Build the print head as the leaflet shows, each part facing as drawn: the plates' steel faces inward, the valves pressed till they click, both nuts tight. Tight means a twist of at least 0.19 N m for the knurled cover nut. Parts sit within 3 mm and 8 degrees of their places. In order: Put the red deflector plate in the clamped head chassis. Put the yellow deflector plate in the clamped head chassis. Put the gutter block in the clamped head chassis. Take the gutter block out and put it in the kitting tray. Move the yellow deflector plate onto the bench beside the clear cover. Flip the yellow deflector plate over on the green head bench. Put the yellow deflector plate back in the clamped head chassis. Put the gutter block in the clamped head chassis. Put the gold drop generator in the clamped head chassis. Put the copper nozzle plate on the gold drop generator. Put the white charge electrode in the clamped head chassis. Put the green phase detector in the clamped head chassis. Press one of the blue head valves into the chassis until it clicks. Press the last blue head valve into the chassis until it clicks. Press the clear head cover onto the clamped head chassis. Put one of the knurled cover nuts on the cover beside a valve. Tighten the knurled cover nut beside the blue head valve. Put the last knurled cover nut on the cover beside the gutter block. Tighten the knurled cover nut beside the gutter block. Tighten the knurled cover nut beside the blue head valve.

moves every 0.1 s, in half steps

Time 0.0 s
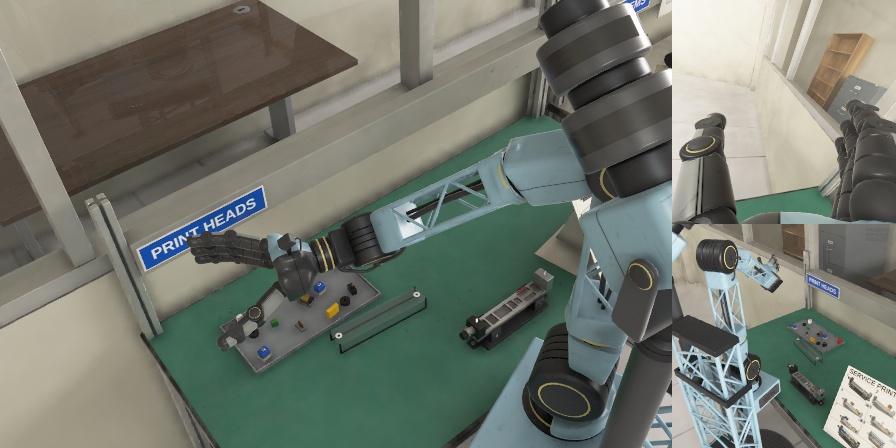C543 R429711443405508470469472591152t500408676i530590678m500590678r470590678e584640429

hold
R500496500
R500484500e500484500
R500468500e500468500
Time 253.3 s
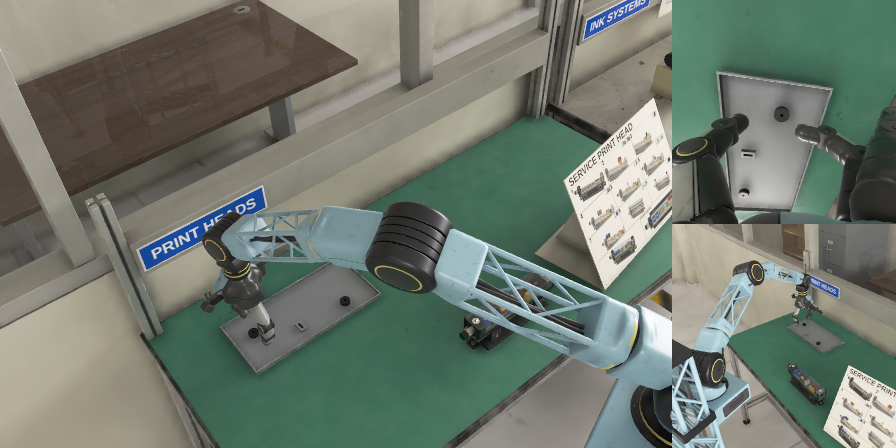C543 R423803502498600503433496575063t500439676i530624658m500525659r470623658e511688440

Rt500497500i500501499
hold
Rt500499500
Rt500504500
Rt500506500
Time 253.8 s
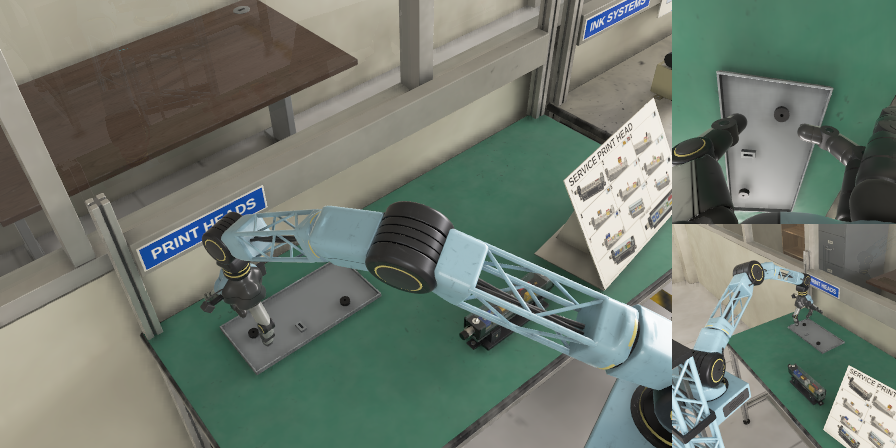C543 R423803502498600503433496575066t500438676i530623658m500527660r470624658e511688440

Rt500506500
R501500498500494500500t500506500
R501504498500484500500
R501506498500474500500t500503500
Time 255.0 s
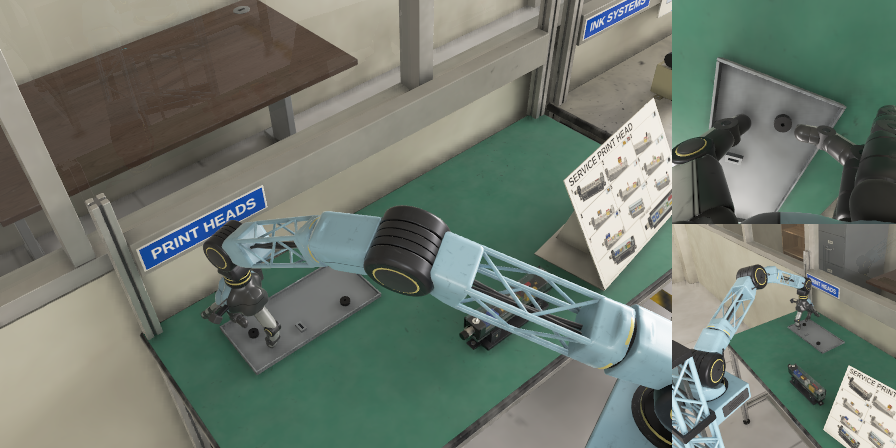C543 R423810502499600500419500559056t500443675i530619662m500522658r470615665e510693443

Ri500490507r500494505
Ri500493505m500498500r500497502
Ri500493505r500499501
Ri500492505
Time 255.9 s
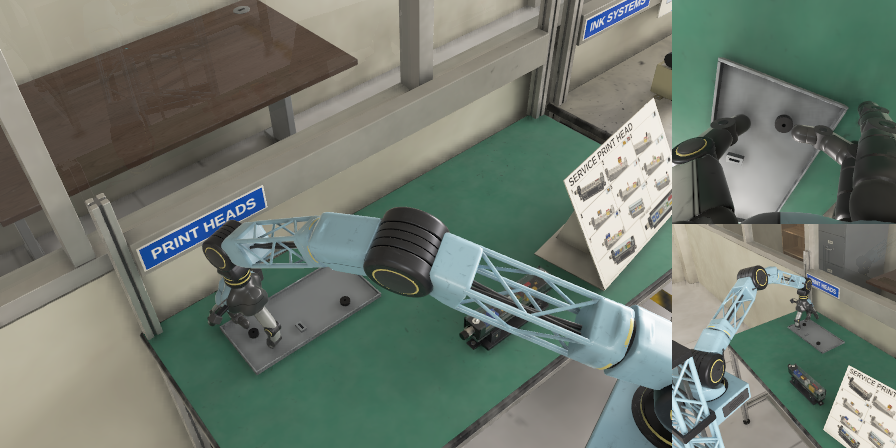C543 R423811501500600499419501559054t500442674i530602674m500519657r470607671e510694444

Ri500499500
Ri500499500r500496502
R501530498i500498501r500496502
R501524498i500497501r500496502
R500512500i500497501r500496502
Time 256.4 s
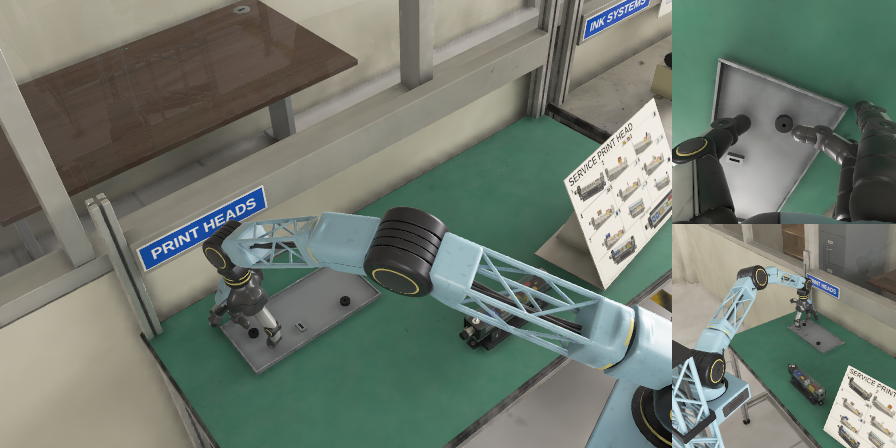C543 R423810501500600499419501559053t500443674i530598675m500519657r470600674e510693444

R500494500i500497501r500497501
R500486500i500497501r500497501
R501486498r500497501
Rr500497501
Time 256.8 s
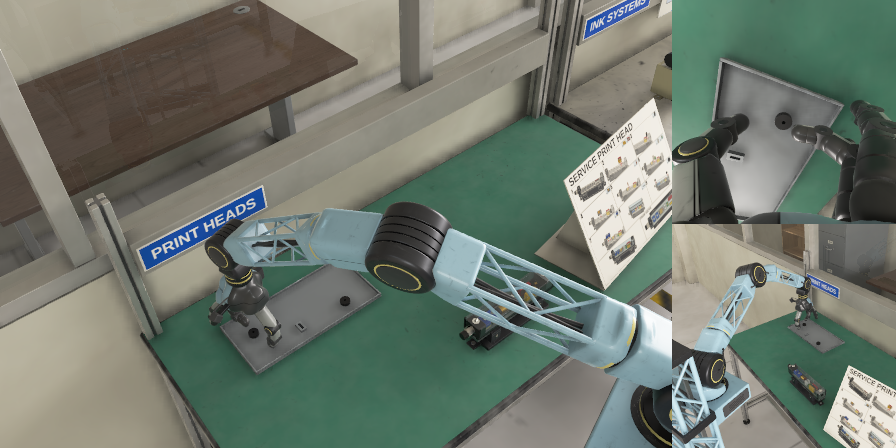C543 R423808501498600501419497559056t500440676i530595676m500519657r470596676e511689442

Rt500485500i500523487m500502503r500521487
R499500502t500486500i500530481m500499503r500529481
Rt500492499
Rt500503499
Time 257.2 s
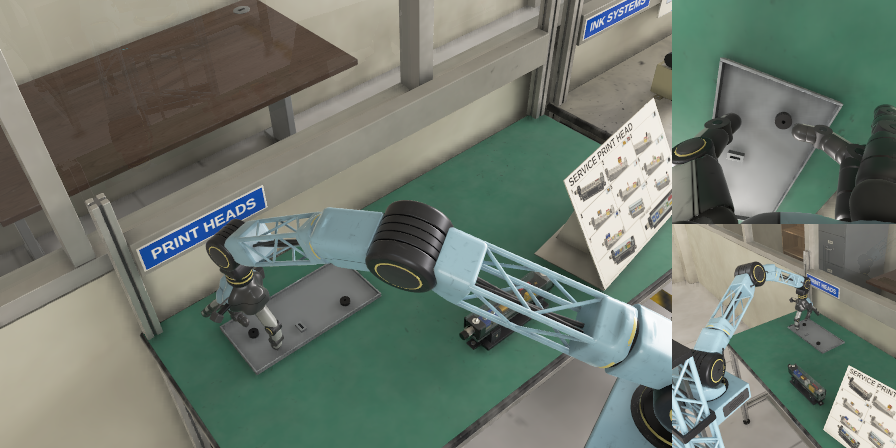C543 R423808501497600502419496559068t500429677i530618663m500520660r470617663e511689442

hold
Rt500507500
Rt500508500i500501499
Rt500510500
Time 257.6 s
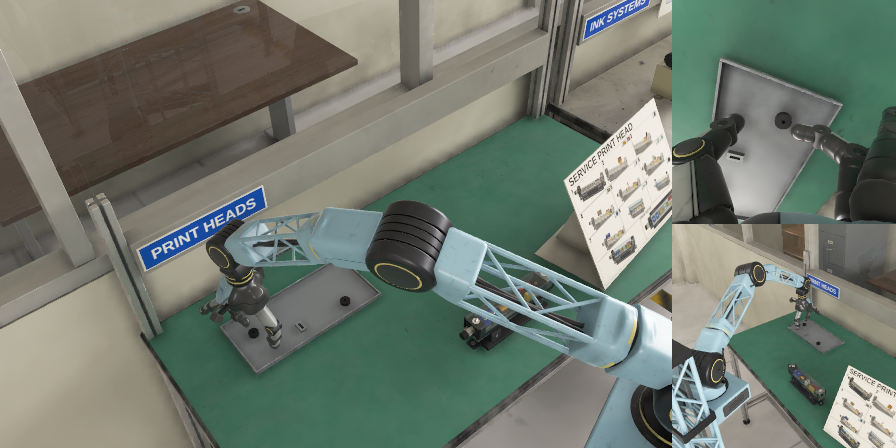C543 R423808501497600502419496559060t500435676i530624657m500518660r470624657e511689442

Rt500508500
hold
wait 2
Rt500498500
Rt500496500
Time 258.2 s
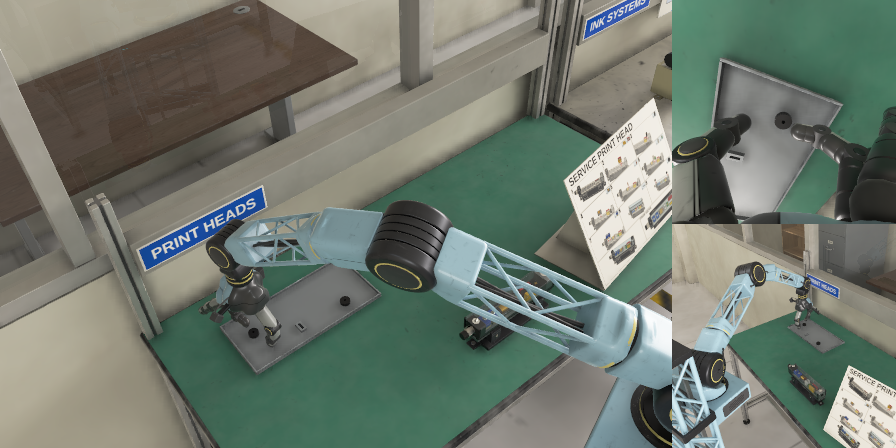C543 R423808501497600502419496559053t500442676i530625657m500518660r470624657e511689442

Rt500487500i500499501m500498499
Rt500491501i500495504m500495498r500496504
Rt500490500i500500499m500500501r500501500
Rt500498500i500501499m500501501
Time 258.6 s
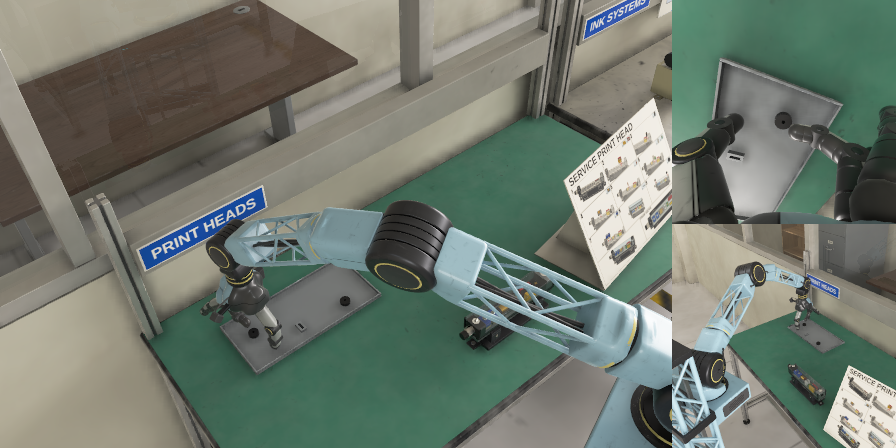C543 R423808501497600502419496559062t500431676i530622659m500516660r470624658e511689442

Rt500503499
Rm500501500
R500498500t500505500m500510500
R500490500t500505500m500510500
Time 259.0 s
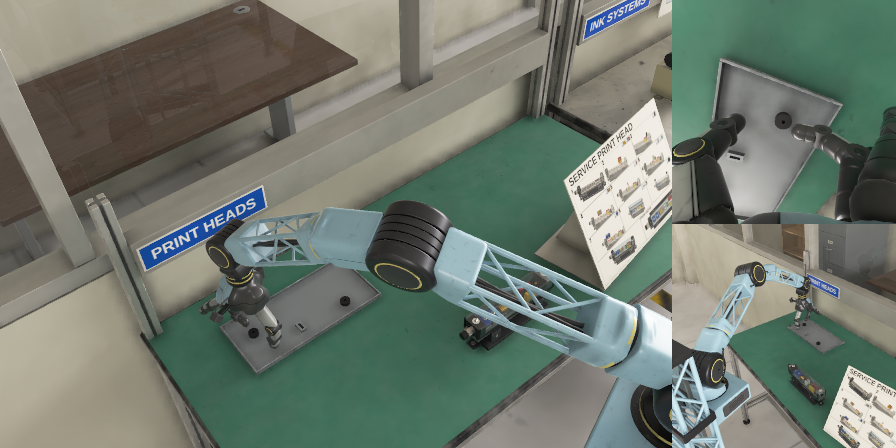C543 R423808501497600502419496559063t500436676i530624657m500522660r470623659e511689442

R500484500t500506500
R502482501t500505500
R502484501
R500486500t500503500
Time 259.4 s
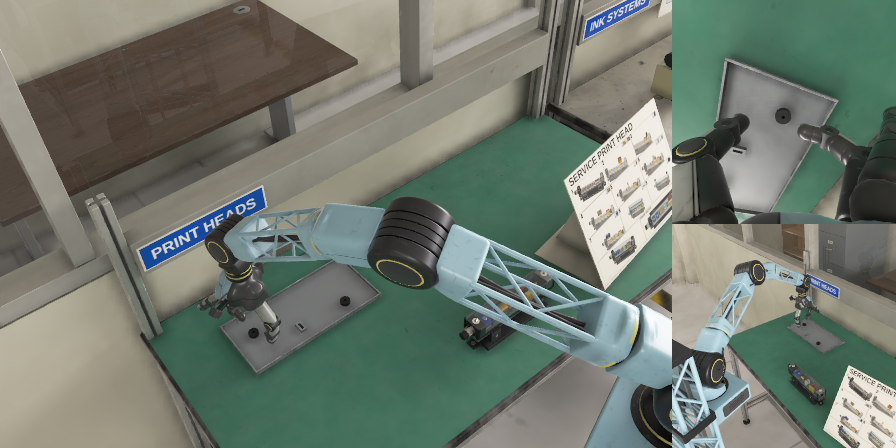C543 R423804501497600502419496559064t500440676i530624657m500527660r470623659e512687441

R500490500t500503500
Rt500504500
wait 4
Rt500499500
Rt500489500m500498499
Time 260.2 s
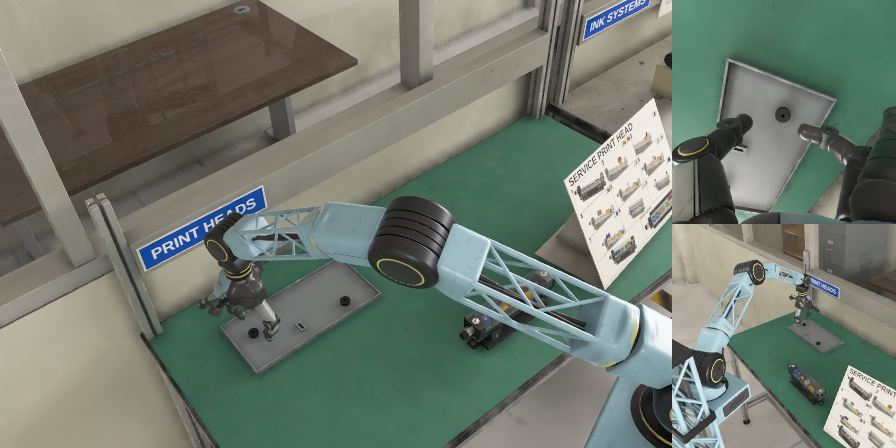C543 R423803501497600502419496559060t500445676i530624657m500527660r470623659e512686441

Rt500496501i500496503m500493497r500499501
Rt500491500i500501500m500501500r500502498
Rt500498500r500502498
Rt500502499
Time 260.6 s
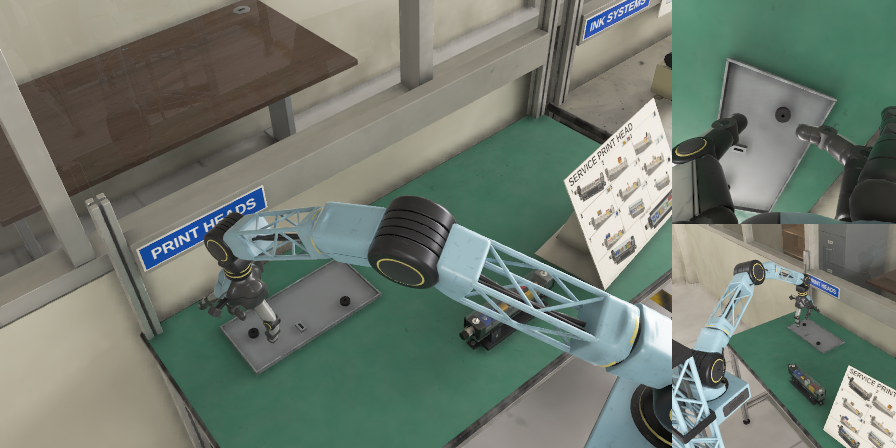C543 R423803501497600502419496559064t500437676i530623658m500525659r470623659e512686441

Rt500505500
hold
Rt500503500
Rt500504500
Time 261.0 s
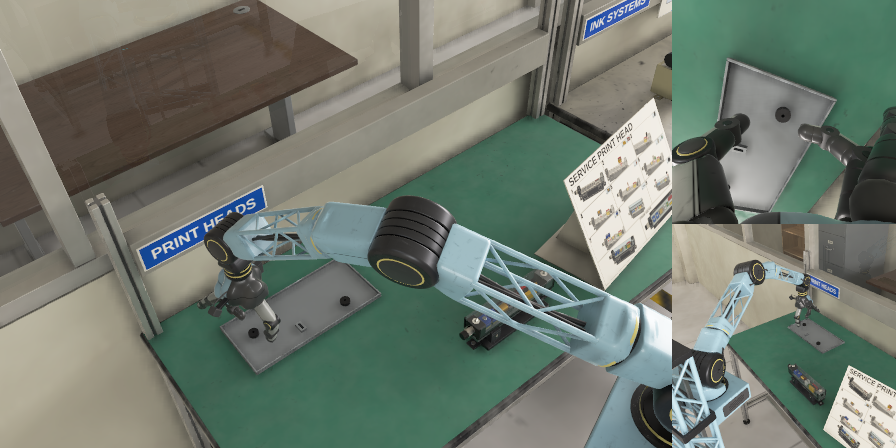C543 R423803501497600502419496559064t500441676i530625657m500528660r470622659e512686441

Rt500504500
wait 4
Rt500499500
Rt500492500i500499501m500496498r500502498
Rt500500501i500494505m500489495r500499501
Rt500509500i500493506m500482492r500495504
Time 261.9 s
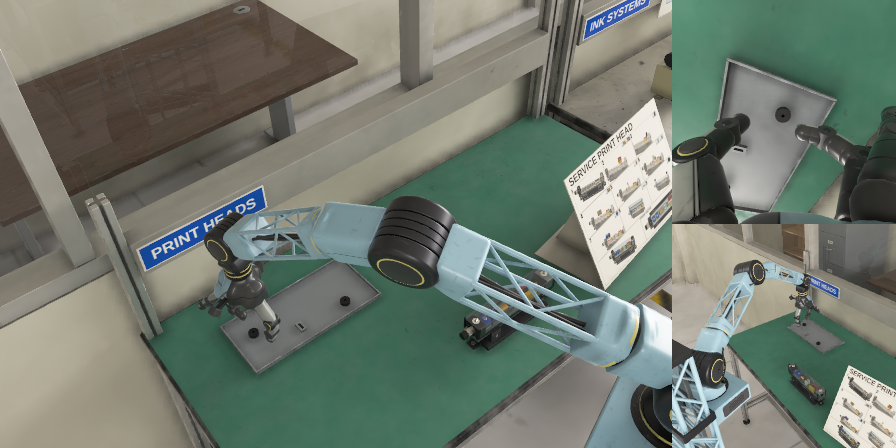C543 R423803501497600502419496559060t500441676i530623658m500524658r470622660e512686441

Rt500513500i500492506r500492507
Rt500487499i500501500m500510505r500495504
Rt500485499i500507495r500507494
Rt500489499m500514506
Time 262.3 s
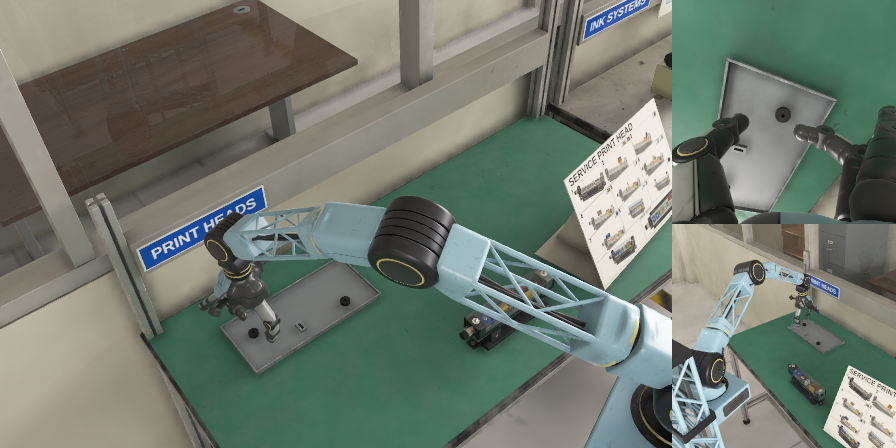C543 R423803501497600502419496559064t500438676i530623659m500524659r470619662e512686441

Rt500499499r500508493
Rt500499500
hold
Rt500502500
Rt500506500
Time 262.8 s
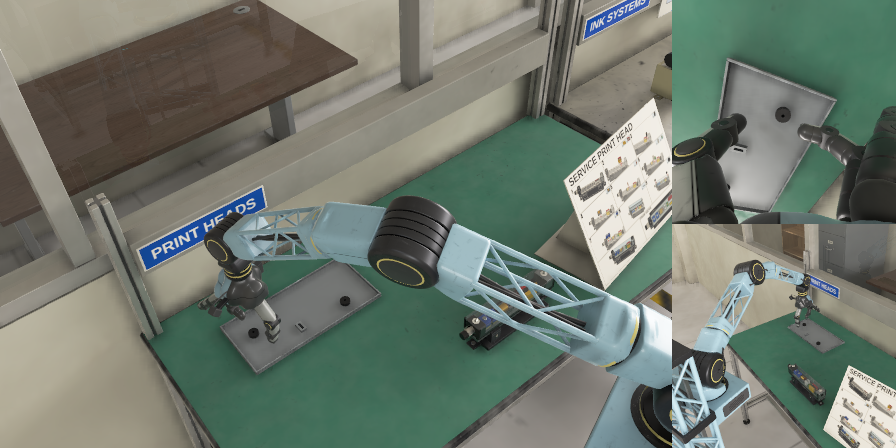C543 R423803501497600502419496559068t500436676i530624658m500527660r470625657e512686441

Rt500507500
Rt500506500
Rt500505500
Rt500504500
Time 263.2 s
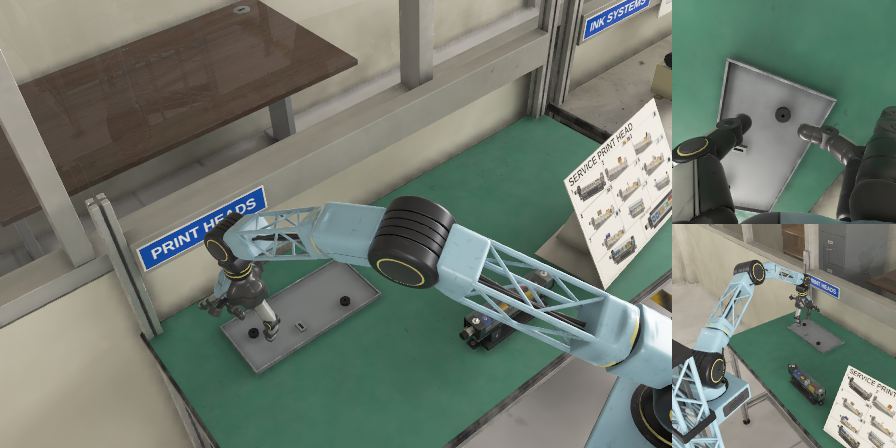C543 R423803501497600502419496559061t500443676i530624658m500527660r470625657e512686441

Rt500502500
hold
Rt500499500
Rt500498500
hold
Rt500491501i500500499m500495498r500498501
Rt500500501i500497503m500488495r500494505
Rt500510500i500494505m500482491r500493506
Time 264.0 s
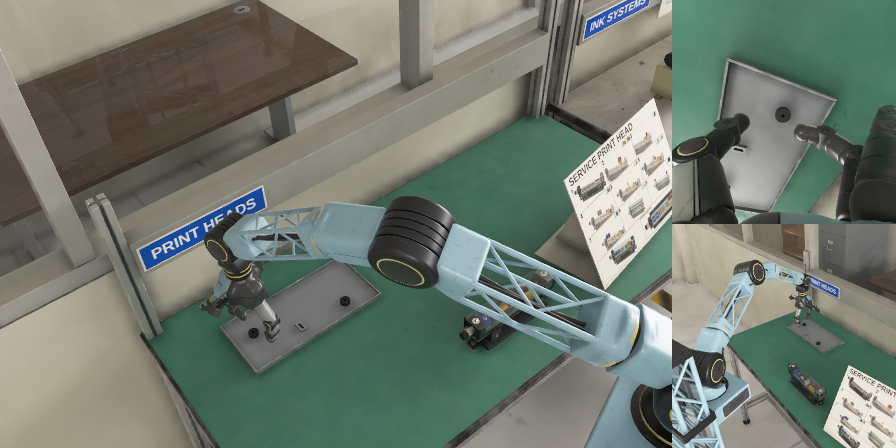C543 R423803501497600502419496559059t500440677i530621661m500523658r470622659e512686441

Rt500514499i500492506m500486493r500492506
Rt500512499i500492506m500493497r500492506
Rt500485499i500508493m500519510r500507494
Rt500499500m500534525
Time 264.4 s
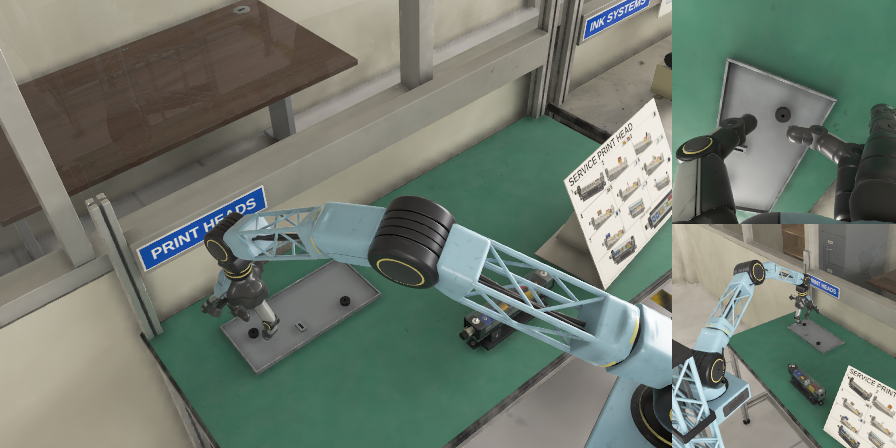C543 R423803501497600502419496559050t500447676i530618663m500519659r470619662e512686441

Rt500497500m500533522
Rt500500499m500528513
Rt500494500m500519504
Rt500490500m500516501
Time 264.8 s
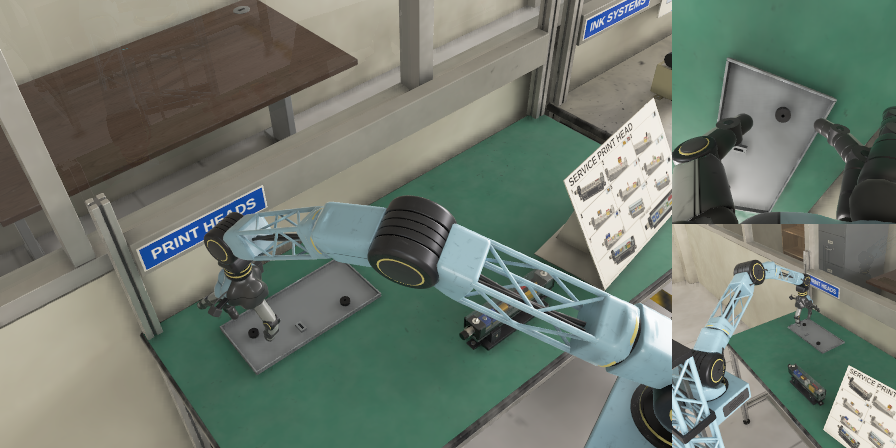C543 R423803501497600502419496559088t500443676i530624657m500555678r470624657e512686441

Rt500489500m500513501
Rt500488500m500512500
Rt500489500m500511500
Rt500488500m500511500
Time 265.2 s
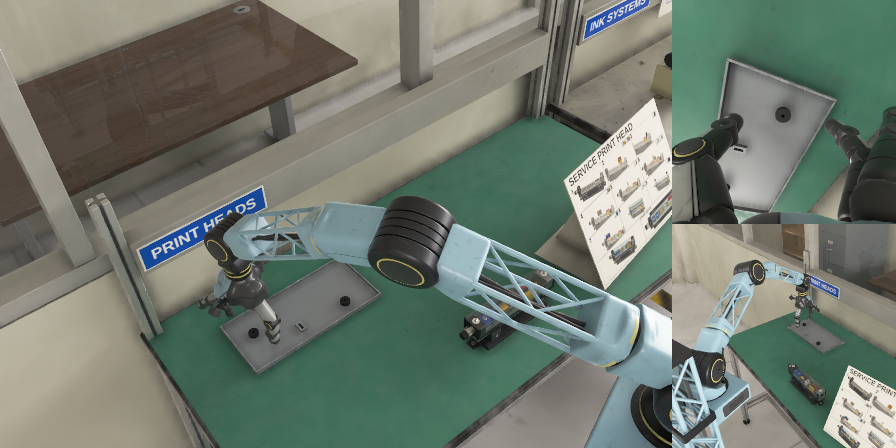C543 R423803501497600502419496559116t500430676i530624657m500570678r470624657e512686441

Rt500487500m500511500
Rt500489500m500511500
Rt500487499m500511499
Rt500502501m500497500
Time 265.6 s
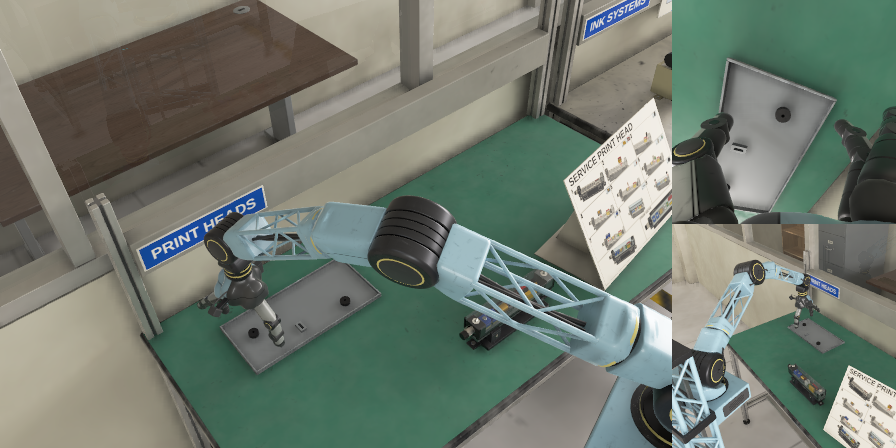C543 R423803501497600502419496559141t500418676i530624657m500582678r470624657e512686441

Rt500518500m500490500
Rt500516500m500488500
Rt500509499m500490500
Rt500502499m500491500
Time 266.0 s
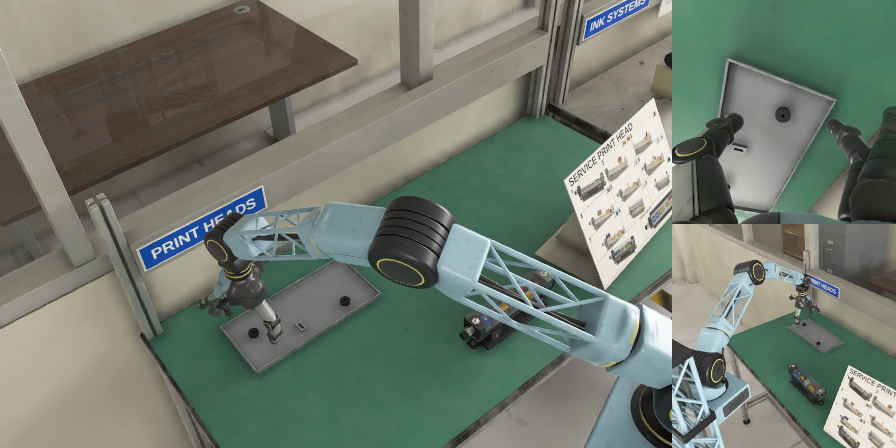C543 R423803501497600502419496559114t500432676i530624657m500569678r470624657e512686441

Rt500502499m500490500
Rt500504500m500489500
Rt500507500m500489500
Rt500509500m500489500
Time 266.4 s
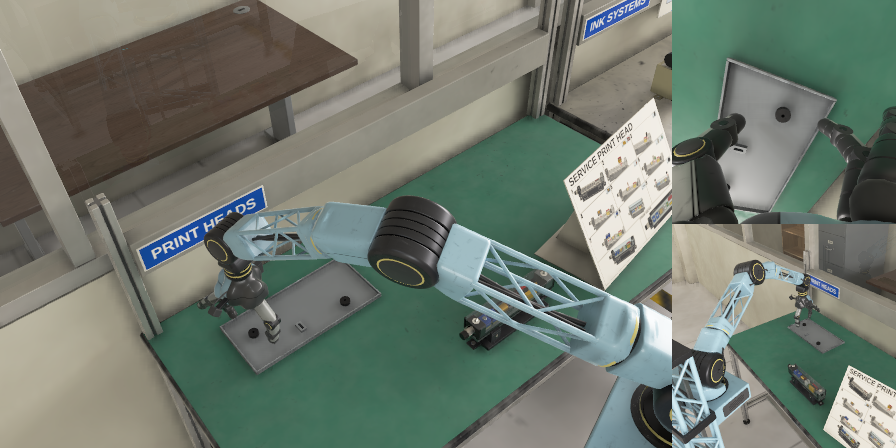C543 R423803501497600502419496559097t500436676i530624657m500556678r470624657e512686441

Rt500509500m500489500
Rt500508499m500488494
Rt500507500m500488489
Rt500508500m500489485
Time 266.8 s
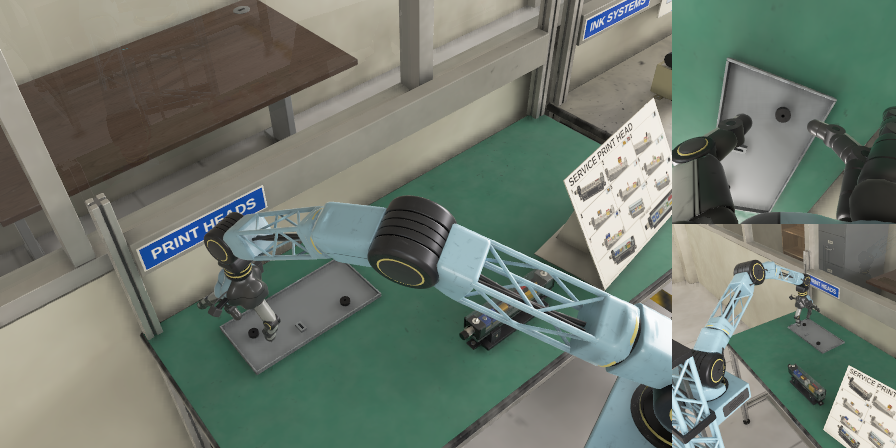C543 R423803501497600502419496559072t500445676i530624657m500540670r470624657e512686441

Rt500508499m500490488
Rt500510493m500491492
Rt500511488m500497497
Rt500511484m500498499
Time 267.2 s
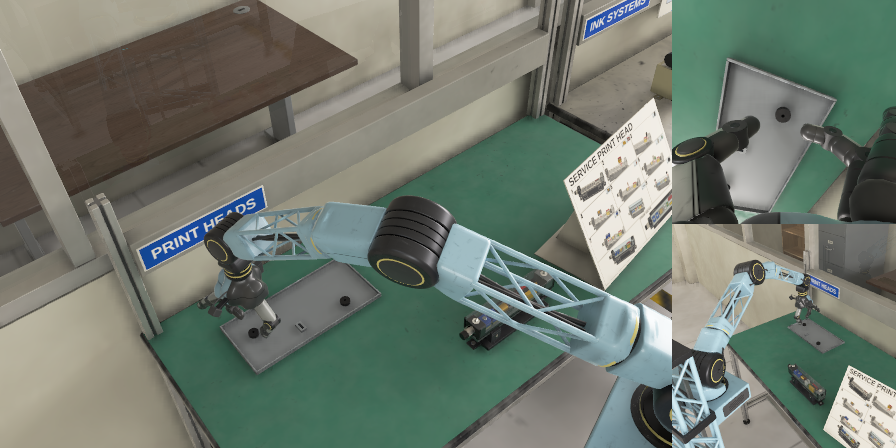C543 R423803501497600502419496559050t500458668i530624657m500531660r470624657e512686441

Rt500510488m500497500
Rt500509493
Rt500507498m500497500
Rt500497505i500499501m500496499r500499501
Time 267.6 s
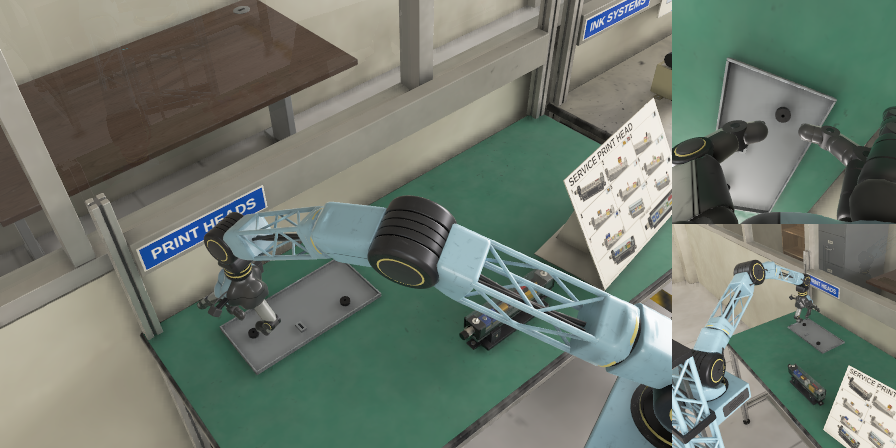C543 R423803501497600502419496559036t500468657i530624657m500528660r470624657e512686441

Rt500493504i500501500m500499500r500501500
Rt500497499
Rt500503497
Rm500501500
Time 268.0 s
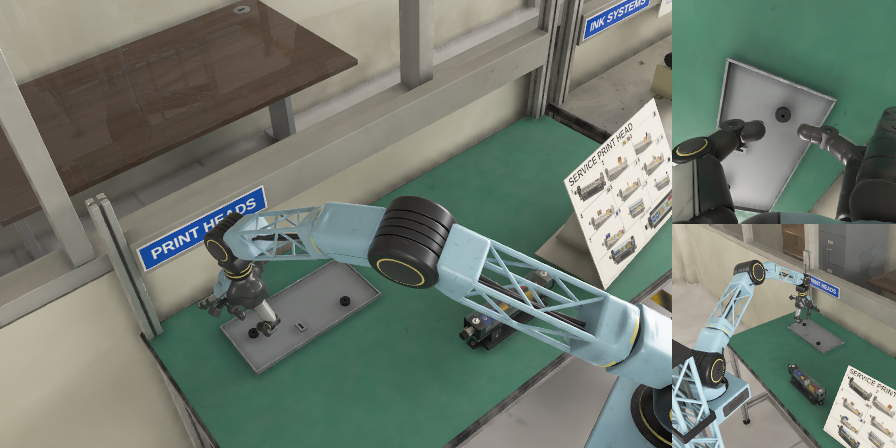C543 R423803501497600502419496559039t500465659i530624657m500527660r470624658e512686441

hold
Rt500503500
Rt500504499i500500499m500496499r500501499
Rt500501500i500501499m500500501
Rt500501500i500502498m500501500r500502498
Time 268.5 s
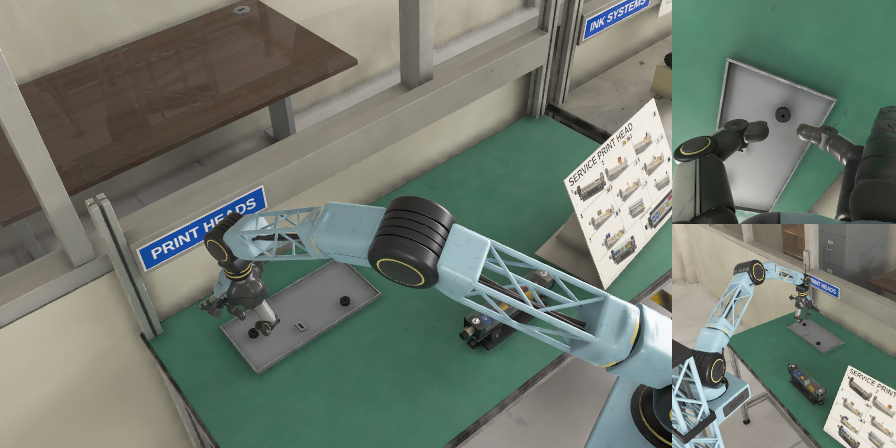C543 R423803501497600502419496559034t500469658i530622659m500527660r470623659e512686441

Rt500501500i500504496
Rm500501500
hold
Ri500503497
Ri500503497
hold
hold
Ri500503497
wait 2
Ri500503497
hold
Ri500503497
Ri500503497
Ri500503497
Ri500507494
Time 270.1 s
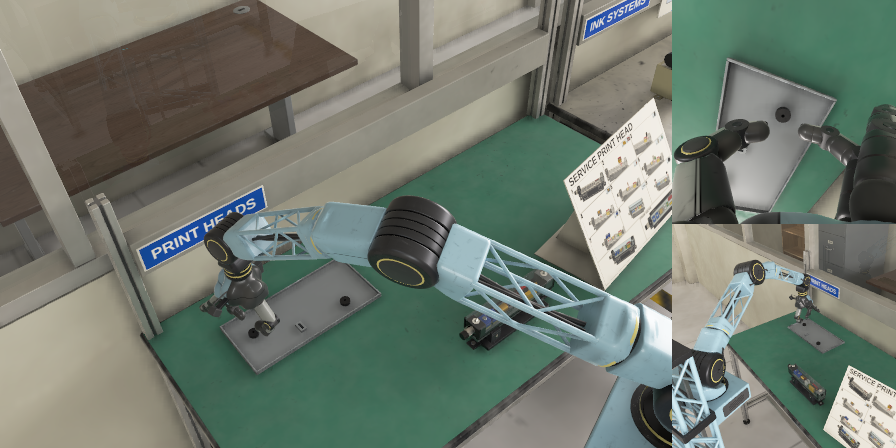C543 R423803501497600502419496559035t500470658i530617663m500528660r470623659e512686441

hold
Ri500508493
Ri500503497
hold
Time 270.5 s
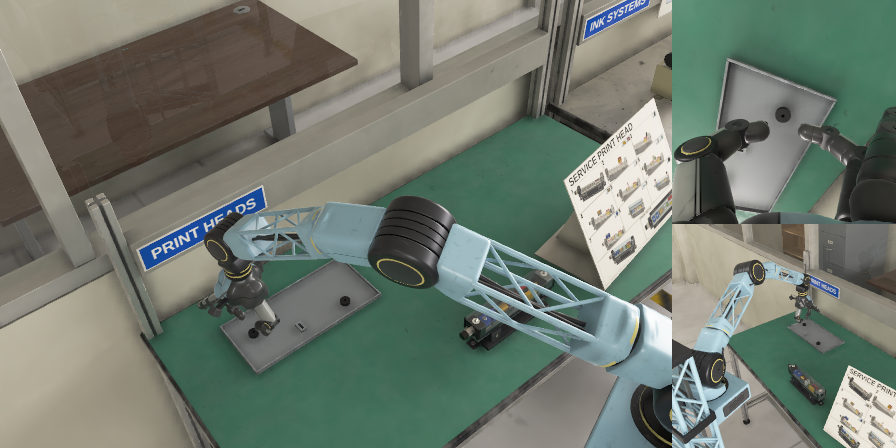C543 R423803501497600502419496559035t500470658i530625657m500528660r470623659e512686441

hold
hold
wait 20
R500530500500488500500
R500556500500480500500
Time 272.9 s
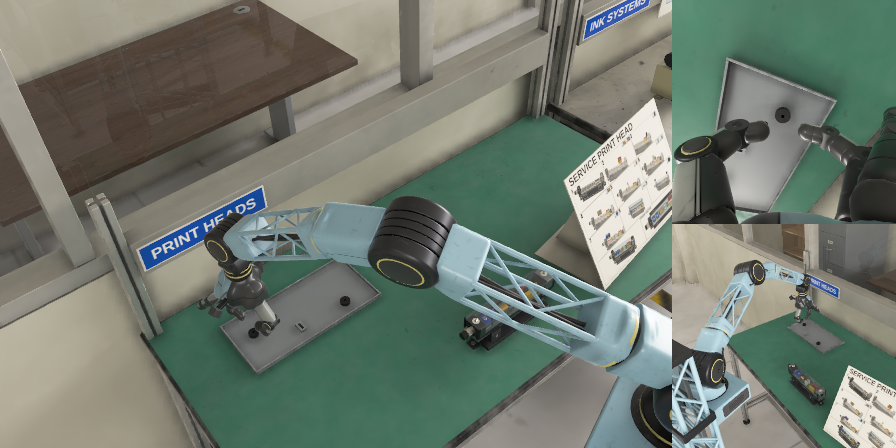C543 R423805501497600502417496556035t500470658i530625657m500528660r470623659e512687442

R500558500500484500500
R500532500500494500500t500502500m500498500r500502498
R501516498t500505500m500495500
R500510500m500495500
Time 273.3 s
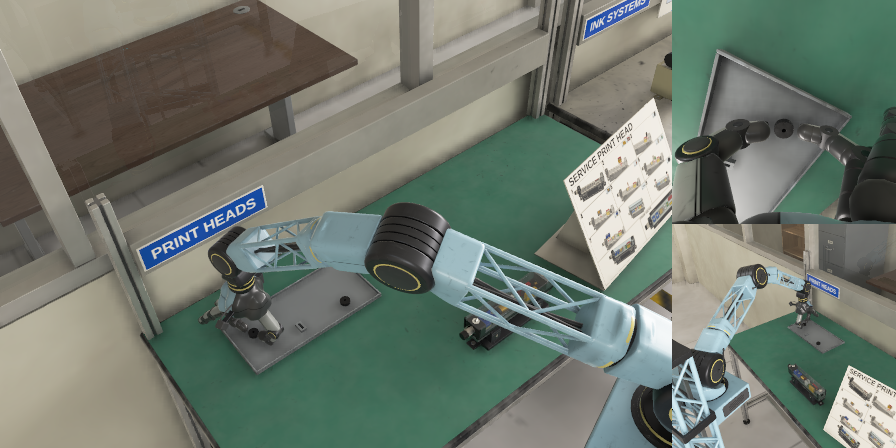C543 R423814501497600502414496550031t500472658i530625657m500526660r470622659e511692444

R500504500t500504500m500495500
Rt500503500m500495500
Rt500503500m500495500
Rt500498500m500499500
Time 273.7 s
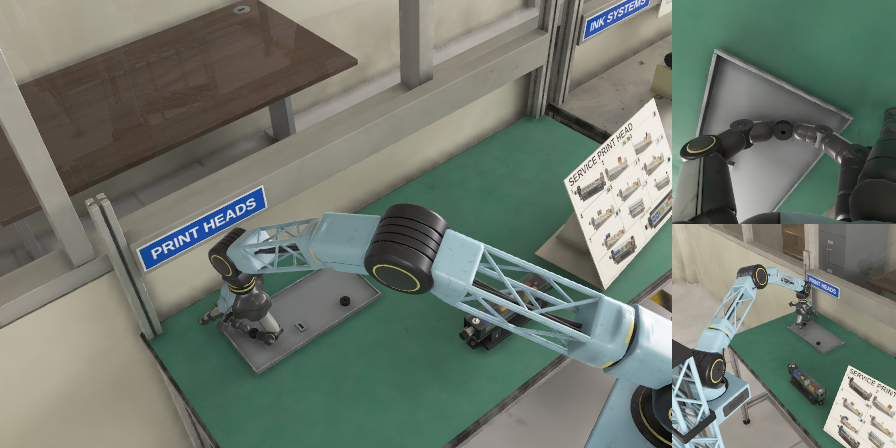C543 R423815501497600502414496550022t500475658i530625657m500521661r470622660e511692444

Rt500500499i500498502m500497498r500502498
Rt500502498i500493506m500495497r500499501
Rt500504498i500493506m500493497r500494505
Ri500492506r500492507
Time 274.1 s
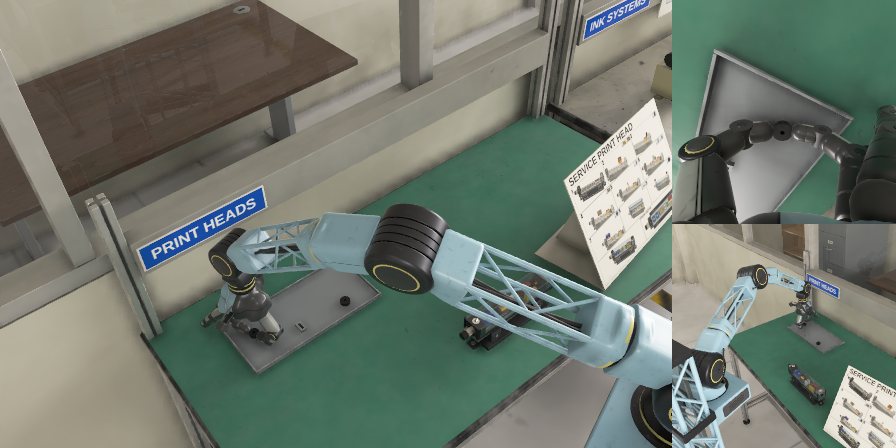C543 R423815501497600502414496550021t500475657i530620661m500519659r470620661e511692444

Rt500505498i500492506m500493497r500491507
Ri500492506r500493505
Ri500492505r500495503
Ri500492505r500497502
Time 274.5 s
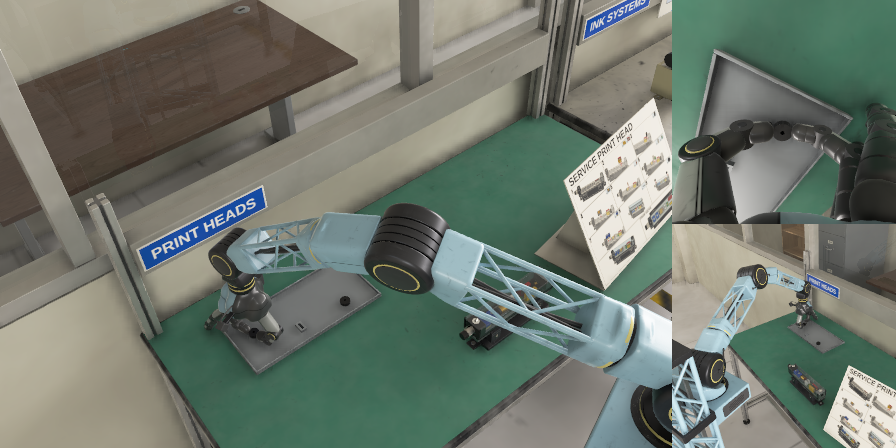C543 R423814501497600502414496550020t500475657i530609669m500519659r470608670e511692444

R503494499i500492505
R503486499i500492505
R500472500i500492504
R500464500
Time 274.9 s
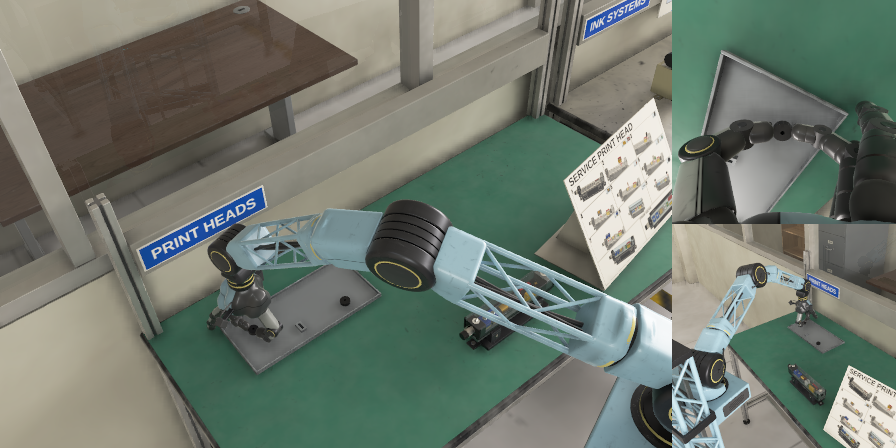C543 R423810501497600502414496550020t500475657i530599674m500519659r470606672e512690443

R500474500i500496502
Ri500496502
hold
hold
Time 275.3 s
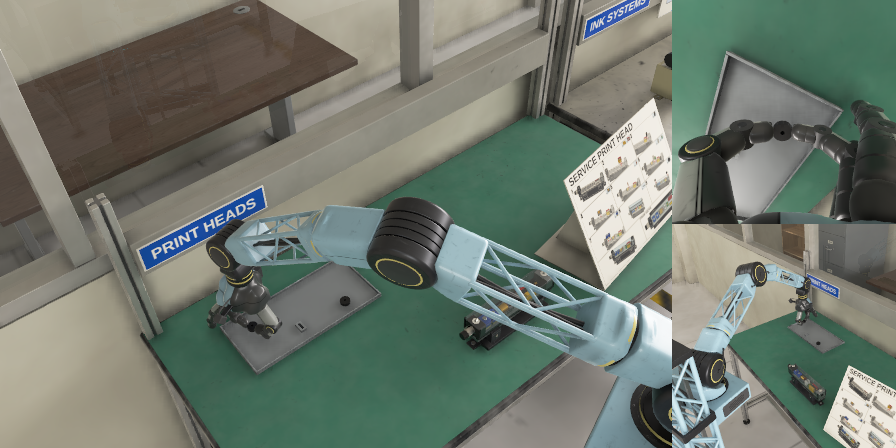C543 R423808501497600502414496550020t500475657i530595676m500519659r470606672e512688443

R523470499500490500500e515464490
R548444496502478501500
R573440491503476506500e547398475
R585460489504476509500e554396475
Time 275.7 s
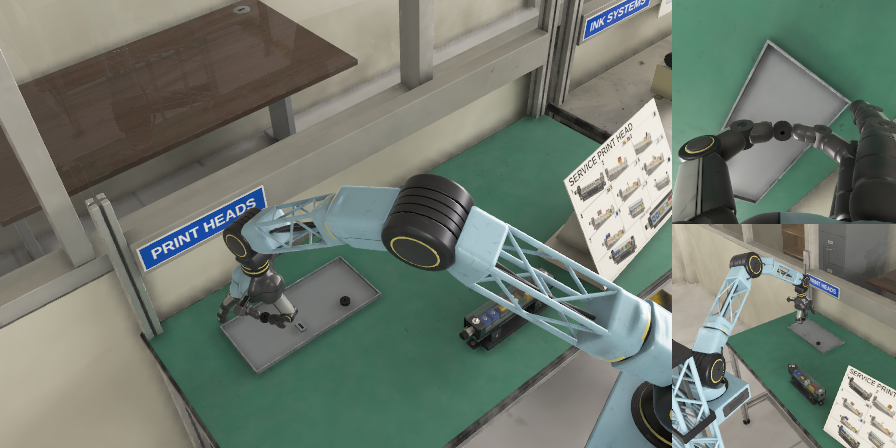C543 R434799500493600503408492537020t500475657i530595676m500519659r470606672e518675440

R592470488507478508500
R597470488509478509500
R603474489510478512500
R611478487511476513500
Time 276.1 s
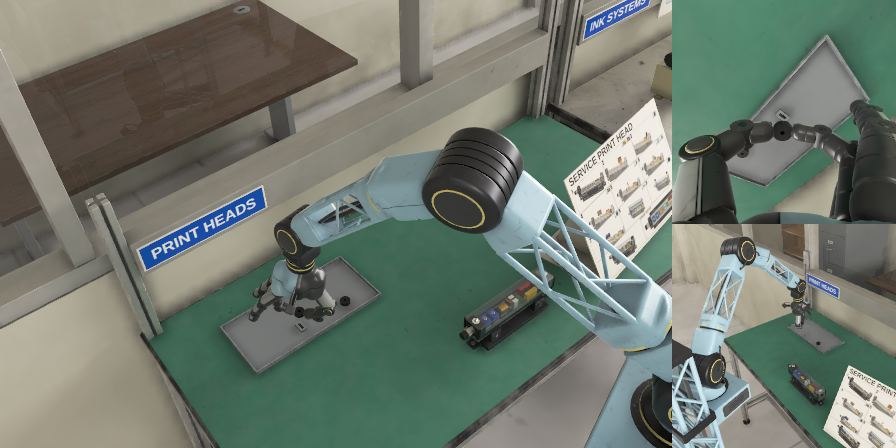C543 R455793498483598508404482520020t500475657i530595676m500519659r470606672e533653437

R624476484512474511500
R633476485511474506500
R636478487507474499500
R635482486506474494500
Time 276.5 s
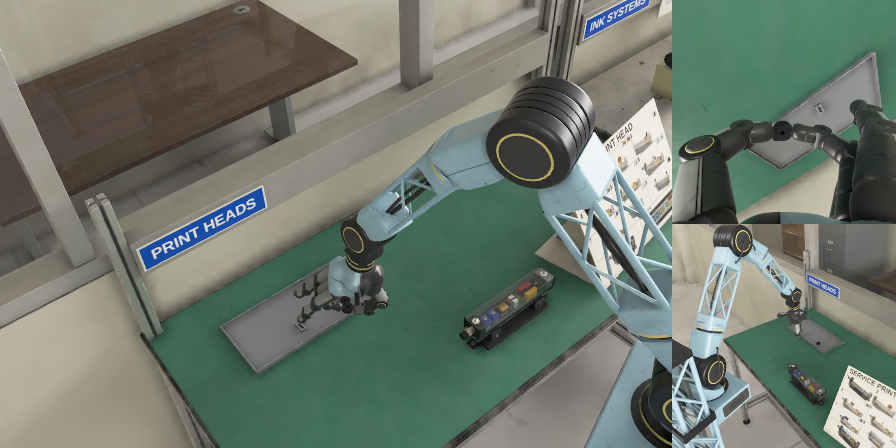C543 R479789495477597512403477502020t500475657i530595676m500519659r470606672e555636438

R636484484505474491500
R636486484502474488500
R635486486498474483500
R632488487492472480500
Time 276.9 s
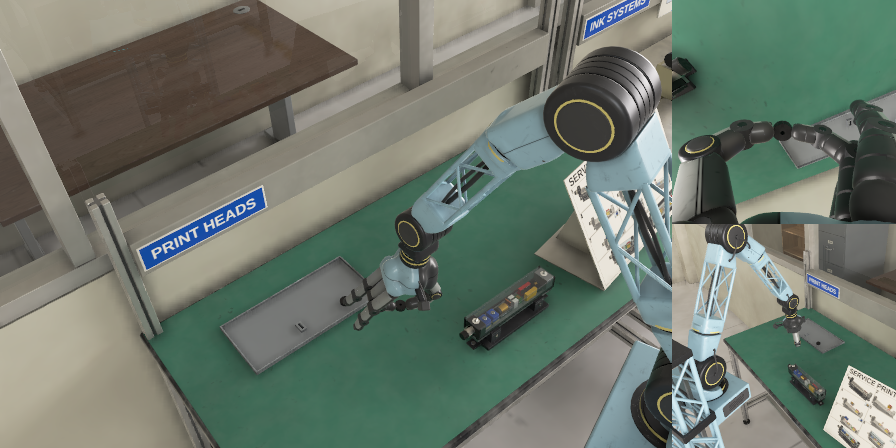C543 R508786491482598511403484482020t500475657i530595676m500519659r470606672e573626437

R634490487489472478500e556476493
R634492490489472478500
R634494487488468480500
R617502490490468485500
